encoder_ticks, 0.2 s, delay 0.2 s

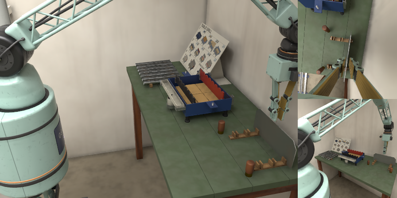R joints 6 58 74 0 48 -99, 979 -105 167, 0 0 -100, 100 4 0, 17. Torso joints 227. Base. Camera 337 -987 795, 13 86 -49, 99 -17 -3
2120,2705,2889,2050,2598,927,17,227,0,0,2048

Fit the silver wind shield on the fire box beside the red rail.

2119,2717,2892,2046,2582,931,17,227,0,0,2048
